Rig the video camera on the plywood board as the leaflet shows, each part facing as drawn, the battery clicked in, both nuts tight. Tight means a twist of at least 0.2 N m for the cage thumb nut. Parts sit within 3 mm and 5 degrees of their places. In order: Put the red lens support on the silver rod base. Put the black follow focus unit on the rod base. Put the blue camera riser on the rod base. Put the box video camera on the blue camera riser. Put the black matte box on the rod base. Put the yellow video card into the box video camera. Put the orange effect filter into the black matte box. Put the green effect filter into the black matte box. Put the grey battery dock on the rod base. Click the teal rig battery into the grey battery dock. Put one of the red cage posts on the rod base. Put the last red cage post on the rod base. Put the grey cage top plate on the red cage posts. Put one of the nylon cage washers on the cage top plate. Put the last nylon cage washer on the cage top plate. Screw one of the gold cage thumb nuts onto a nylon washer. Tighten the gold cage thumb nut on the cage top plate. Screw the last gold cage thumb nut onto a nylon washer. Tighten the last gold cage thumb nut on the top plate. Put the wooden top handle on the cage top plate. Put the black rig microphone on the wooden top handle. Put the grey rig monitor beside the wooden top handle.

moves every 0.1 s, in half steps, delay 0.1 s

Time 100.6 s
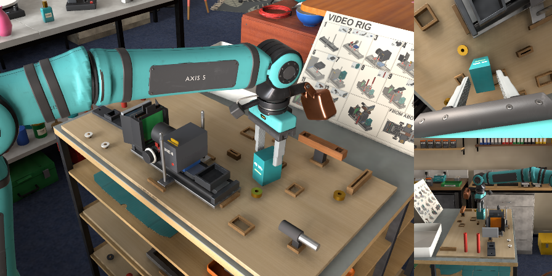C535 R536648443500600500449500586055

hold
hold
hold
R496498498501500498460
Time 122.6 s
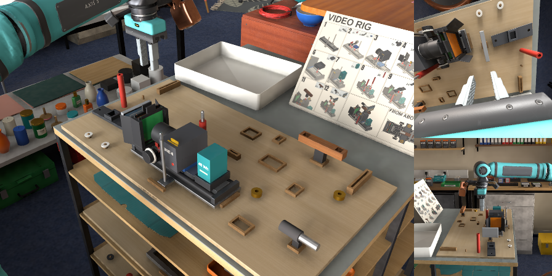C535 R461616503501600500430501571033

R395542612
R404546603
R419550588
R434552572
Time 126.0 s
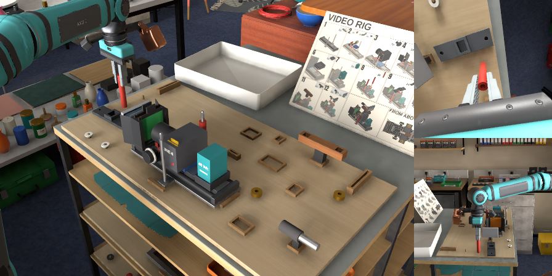C535 R435643532499600500430499571017

R499450497
R502424492
R505412482
R514412465
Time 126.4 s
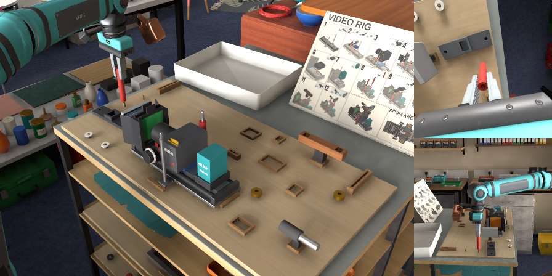C535 R435636531500600501430499571017

R523416444
R535420419
R546422398
R553422376
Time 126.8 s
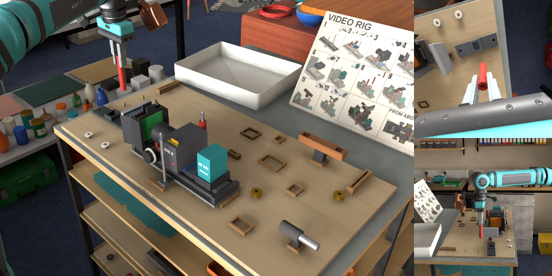C535 R439623523499600501430499571017

R560424362
R563428352
R565432349
R567440345
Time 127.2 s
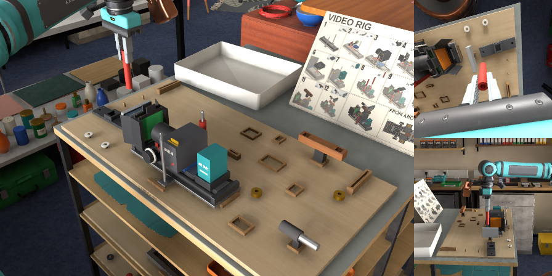C535 R448611501499600501430499571017

R568444344
R567450341
R567454341
R567462341
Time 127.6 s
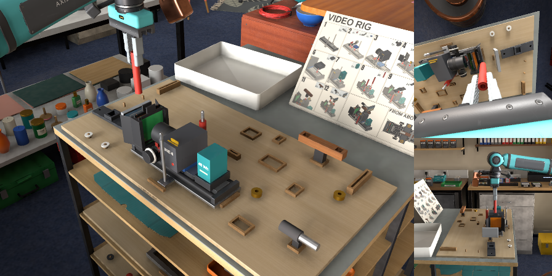C535 R459602477499600501430498571017

R568470344
R563480352
R556492366
R545510390
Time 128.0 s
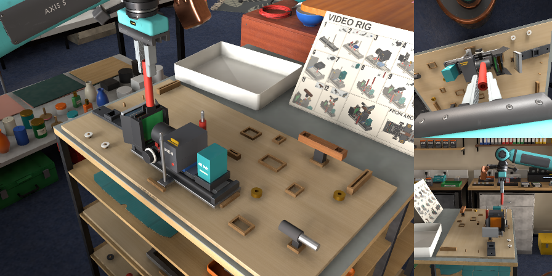C535 R469598452499600501430498571017

R536526415
R522536446
R512538473
R504526488
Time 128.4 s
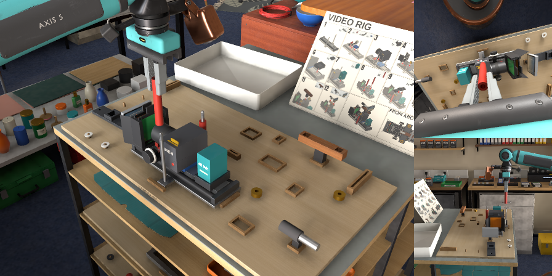C535 R475602439499600501430499571017

hold
hold
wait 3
R496498500
R494498499
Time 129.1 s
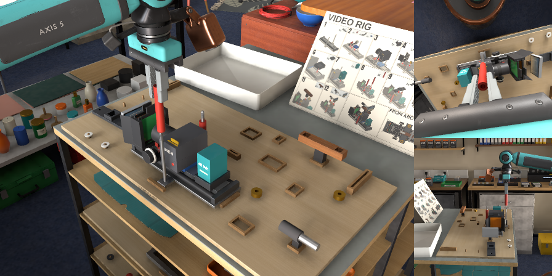C535 R475605439499600500430499571017

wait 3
R498498499
hold
hold
R498502499
R498506499499500497500
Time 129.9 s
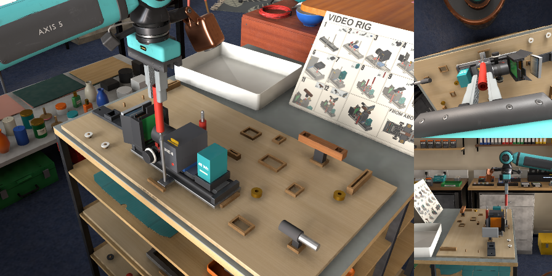C535 R475605439499600500430499571017

R498510499
R499512497
R499516497
R499522497
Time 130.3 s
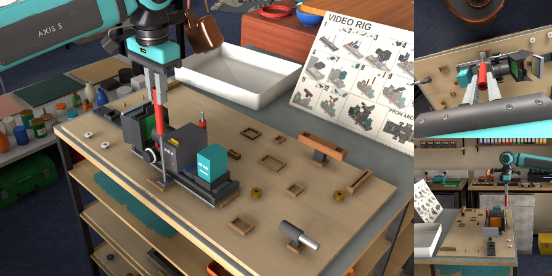C535 R475606439500600500430500571017

R498524499
R498524499
hold
hold
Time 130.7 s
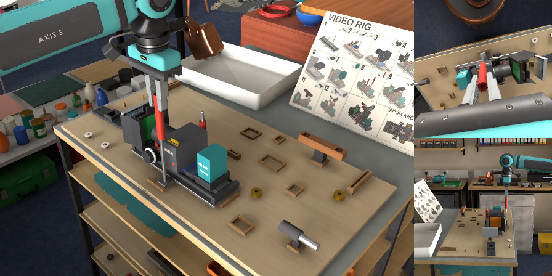C535 R475610439501600500430500571017

R498500499
hold
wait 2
R497502496
R497512496
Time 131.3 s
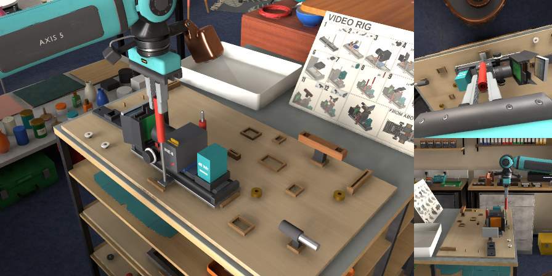C535 R475611439500600500430500571017

R497524496
R498540499
R498554499
R498570499
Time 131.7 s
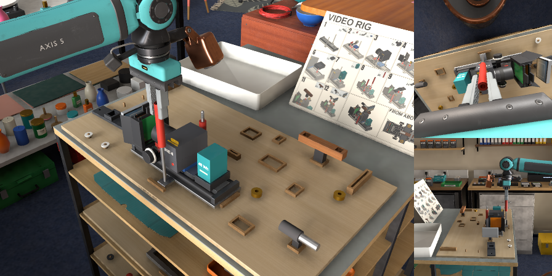C535 R475616439500600500430500571017

R498584499
R498588499
R498584499
R498572499
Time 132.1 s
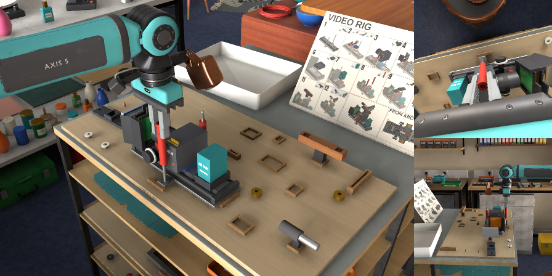C535 R475629439500600500430500571017

R498560499
R498546499
R496534498
R499520497
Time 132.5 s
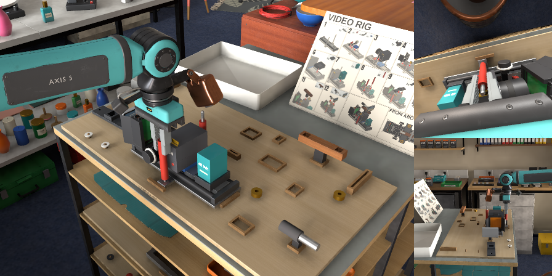C535 R475639439500600500430500571017

hold
hold
hold
R498502499500500500510
